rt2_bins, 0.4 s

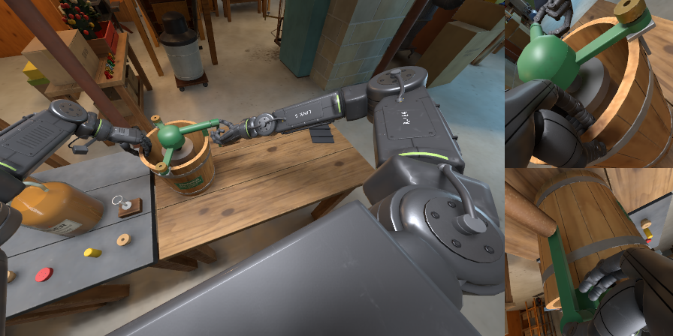R 584 -120 268, 92 39 0, -29 68 -68, 34, tips 15 15 105, 20 61 105, 5 61 105, -8 34 55, -18 32 50. L 618 148 228, 0 0 -100, 8 100 0, 6, tips 13 -29 104, 18 -47 105, 4 -48 105, -10 -51 102, -23 -52 91. Base. Camera 118 -33 692, 50 -24 -83, -44 -90 0

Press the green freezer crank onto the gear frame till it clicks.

0 129 135 128 128 128 128 182 126 130 127 128 128 128 128 128 128 128 128 128 128 128 128 128 128 128 128 128 128 255 128 128 128 128 128 128 128 128 128 128 128 128 128 128 128 128 128 128
